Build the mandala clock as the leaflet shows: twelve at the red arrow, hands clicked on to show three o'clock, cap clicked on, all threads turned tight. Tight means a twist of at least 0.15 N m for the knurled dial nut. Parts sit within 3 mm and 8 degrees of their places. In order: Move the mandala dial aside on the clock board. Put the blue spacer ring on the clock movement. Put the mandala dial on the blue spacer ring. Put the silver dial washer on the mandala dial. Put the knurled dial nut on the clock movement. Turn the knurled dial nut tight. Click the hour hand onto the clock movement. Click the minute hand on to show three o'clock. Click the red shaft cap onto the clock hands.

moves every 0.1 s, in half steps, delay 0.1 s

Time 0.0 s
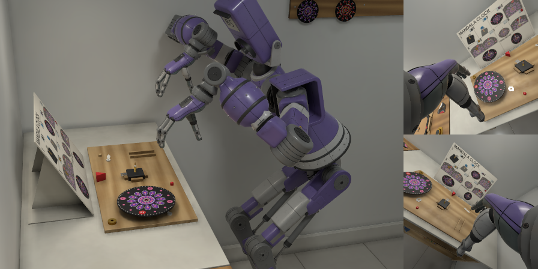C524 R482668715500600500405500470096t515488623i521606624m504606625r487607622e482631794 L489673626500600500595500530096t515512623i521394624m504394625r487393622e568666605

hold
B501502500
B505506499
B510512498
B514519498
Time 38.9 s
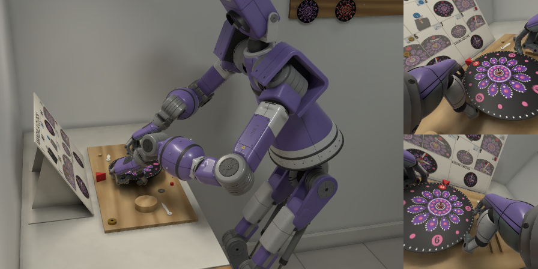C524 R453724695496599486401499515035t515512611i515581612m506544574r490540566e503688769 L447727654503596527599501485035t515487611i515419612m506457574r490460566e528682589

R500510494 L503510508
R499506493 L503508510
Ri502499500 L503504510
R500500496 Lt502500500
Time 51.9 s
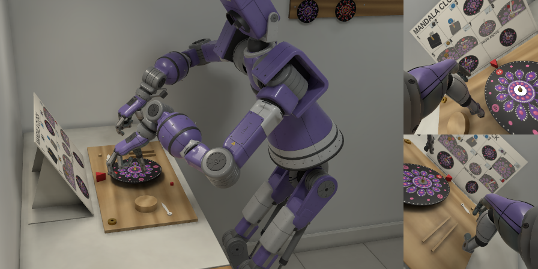C524 R441712723500600500414500449034t515513611i515581612m506544574r490540566e505653795 L447711647500600500596500527096t516510624i522395625m506398626r490460566e519681598

hold
L500500496t500496501i500504501m500504500
L500500485t500490501i500509500m500512500
L497498475t500487501i500510500m500512500
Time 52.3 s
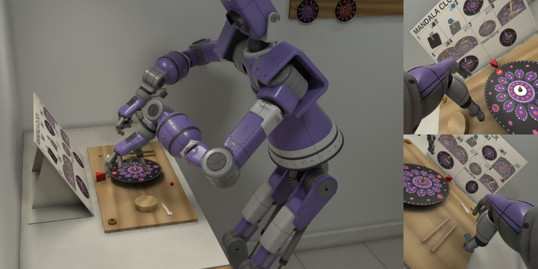C524 R441712723500600500414500449034t515513611i515581612m506544574r490540566e505653795 L446711646500600500596500527096t515511624i524398625m506395625r490460566e519681598

L496498473t500488500i500507499m500512500
L496500468t499489500i500509500m500512500
L495502455t499488500i500511500m500512500
L493502443t500488500i500511500m500512500
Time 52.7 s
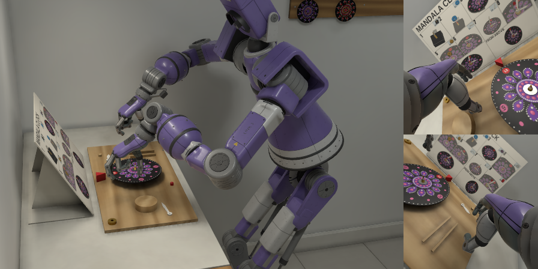C524 R441712723500600500414500449034t515513611i515581612m506544574r490540566e505653795 L446711640500600500596500527065t515493625i524412626m506414625r490460566e522680593

L492502439t500489500i500510500m500512500
L493502441t500491500i500511500m500505500e521484463
L493506443t500497500i500505500m500505500
L493510441t500497500i500505500
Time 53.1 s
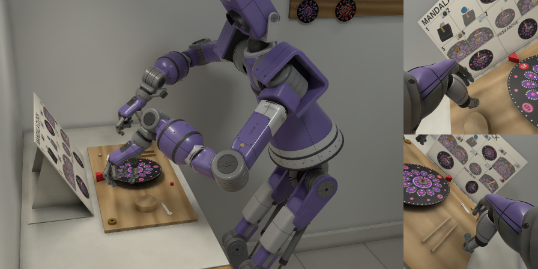C524 R441712723500600500414500449034t515513611i515581612m506544574r490540566e505653795 L444711627500600500596500527039t515480625i524427626m506426625r490460566e526677586

L492512441t500500499m500501500
L493512441t501494499i500505499m500502499r500500499
L493516443499500502500t501500500i500501500m500501500r500500501
L493520443t500497500i500502500m500502500r500500499
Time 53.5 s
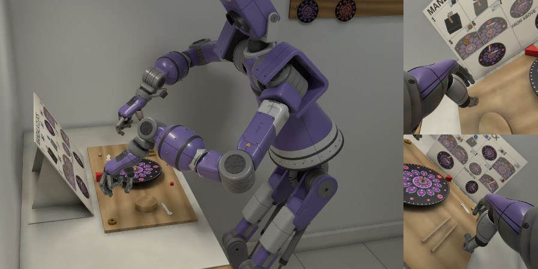C524 R441712723500600500414500449034t515513611i515581612m506544574r490540566e505653795 L443713617500600500596500527034t515478624i524430626m506429625r490460566e529676582

L495520444t499500500i500499500m501500500r500500501
L494518450
L495516459
L496512468i500499500
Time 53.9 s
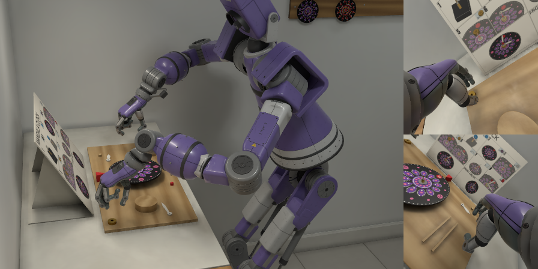C524 R441712723500600500414500449034t515513611i515581612m506544574r490540566e505653795 L441718604500600500596500527031t515476624i524430625m507430625r490460566e534675579

L498510473500500500500
L497510480m499500500
L500506489
hold
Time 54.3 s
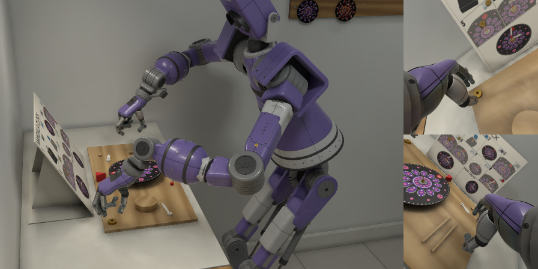C524 R441712723500600500414500449034t515513611i515581612m506544574r490540566e505653795 L441719600500600500596500527032t515476624i524430625m507430625r490460567e535675578

L500500500
hold
L499504502
L499512504
L500522506
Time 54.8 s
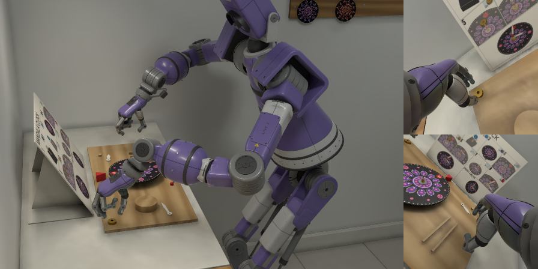C524 R441712723500600500414500449034t515513611i515581612m506544574r490540566e505653795 L441720599500600500596500527032t515476624i524430625m506429625r490460567e535675578

L500528504e499504504
L499528502
L498520499
L499512502
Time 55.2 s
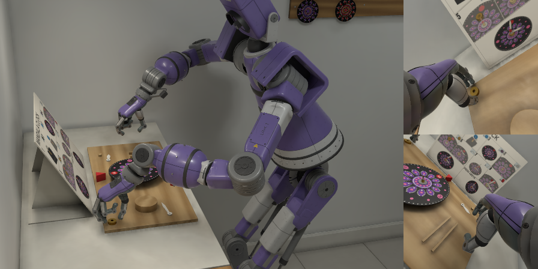C524 R441712723500600500414500449034t515513611i515581612m506544574r490540566e505653795 L441726600500600500596500527032t515476624i524430625m506429625r490460567e535676579

L500504500
hold
hold
Lt500497500i500504500m500504500
Lt500496500i500505500
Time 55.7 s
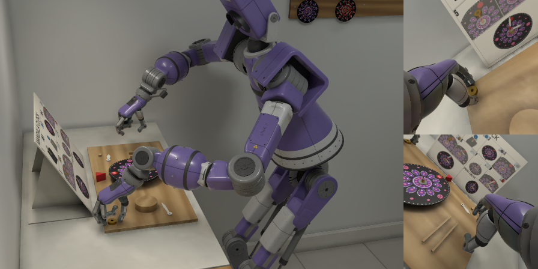C524 R441712723500600500414500449034t515513611i515581612m506544574r490540566e505653795 L440727600500600500596500527030t515476624i524430625m506430625r490460567e535676579

Li500505500m500504500
Lt500497500i500505500m500504500
L500502500t500497500i500505500m500504500
Lt500497500i500505500m500504500
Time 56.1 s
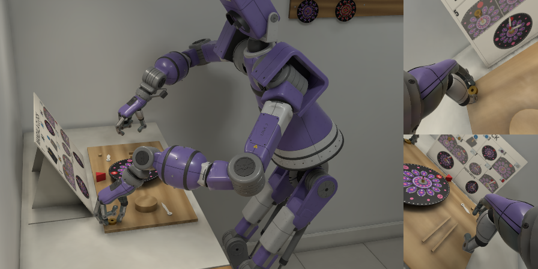C524 R441712723500600500414500449034t515513611i515581612m506544574r490540566e505653795 L440727600499600500596501527021t515472624i524437626m506436625r490460567e535676579

Lt500501500i500501500m500504500
Lm500505500
Lt501496499i500503499m500500499r500500499
Lt501491498i499505499m500501499r500500497
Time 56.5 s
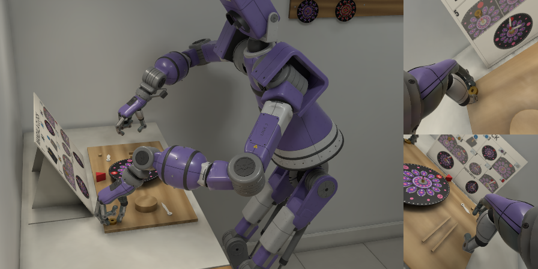C524 R441712723500600500414500449034t515513611i515581612m506544574r490540566e505653795 L440727600499600500596501527020t515473624i524438626m506439625r490460566e535676579

Lt501486497i499507498m500503498
Lt501488497r500500497
Li499507498m500505498r500500497
Lr500500497
